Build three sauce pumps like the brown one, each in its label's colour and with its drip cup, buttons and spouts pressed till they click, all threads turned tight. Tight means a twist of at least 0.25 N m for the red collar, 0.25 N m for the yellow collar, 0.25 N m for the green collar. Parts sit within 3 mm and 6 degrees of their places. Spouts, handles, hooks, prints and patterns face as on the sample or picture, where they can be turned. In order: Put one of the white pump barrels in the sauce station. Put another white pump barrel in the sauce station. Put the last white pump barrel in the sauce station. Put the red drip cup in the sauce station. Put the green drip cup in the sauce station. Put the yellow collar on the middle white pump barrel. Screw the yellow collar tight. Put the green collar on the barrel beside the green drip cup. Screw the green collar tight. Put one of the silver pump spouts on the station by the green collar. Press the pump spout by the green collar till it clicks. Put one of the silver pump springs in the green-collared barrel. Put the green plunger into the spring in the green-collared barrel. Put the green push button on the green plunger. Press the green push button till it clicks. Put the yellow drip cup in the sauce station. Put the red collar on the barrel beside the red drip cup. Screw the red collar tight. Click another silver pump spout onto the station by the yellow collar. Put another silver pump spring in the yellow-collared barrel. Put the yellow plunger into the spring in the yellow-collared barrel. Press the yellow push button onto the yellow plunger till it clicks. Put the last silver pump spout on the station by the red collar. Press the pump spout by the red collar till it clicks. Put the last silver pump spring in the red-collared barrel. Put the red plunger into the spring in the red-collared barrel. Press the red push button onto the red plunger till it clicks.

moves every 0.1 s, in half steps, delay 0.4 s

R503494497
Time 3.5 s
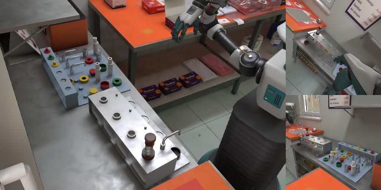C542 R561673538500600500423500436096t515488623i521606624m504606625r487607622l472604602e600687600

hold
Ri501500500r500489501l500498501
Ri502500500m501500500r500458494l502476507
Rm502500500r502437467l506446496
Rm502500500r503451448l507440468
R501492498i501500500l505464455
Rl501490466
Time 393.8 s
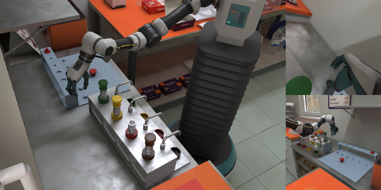C542 R443719490500600500435500424042t515518624i524575626m507576626r490540566l479539559e520685557

B526457451
B527456449
B524461455
B517473469
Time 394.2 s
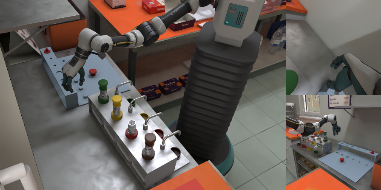C542 R430718501499600500430500429042t515518624i524575626m507576626r490540566l479539559e510685562

B508488485
hold
hold
hold
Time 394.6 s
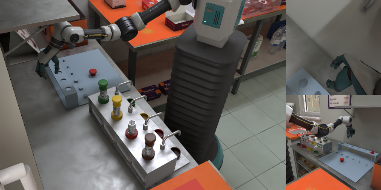C542 R400720524501600500421501438042t515518624i524575626m507576626r490540566l479539559e491685575

hold
hold
hold
hold
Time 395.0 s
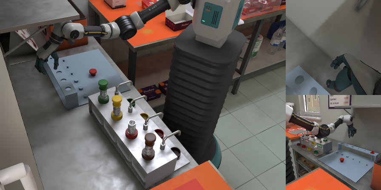C542 R403718525499600500421500438042t515518624i524575626m507576626r490540566l479539559e491686576

hold
hold
hold
R497498526500504500500t500505500i500493500m500494500
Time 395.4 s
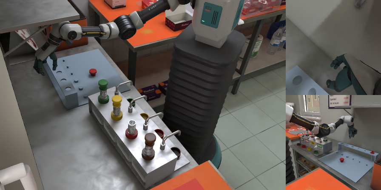C542 R401719525500600500421500439042t515518624i524575626m507576626r490540566l479539559e490685575

R490498553500510500500
R481498587500520500500t499505500m500494500
R478500604500526500500t499504500
R477504615500526500500t500503499i499498499m500498499
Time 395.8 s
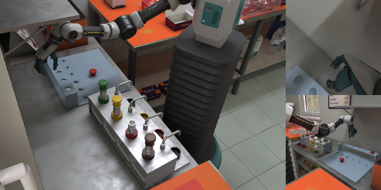C542 R401719526500600500421500439039t516519624i524573626m507574626r490540566l479539559e490685576

R477508615500524500500t501507499i499496499m500496499r500500498l500500499
R474508613498522501500t500501500i500500499m500499500r499500500l500499500
R475508615500522500500i500502500m500501500r500500501
R473506616500522500500l500500501
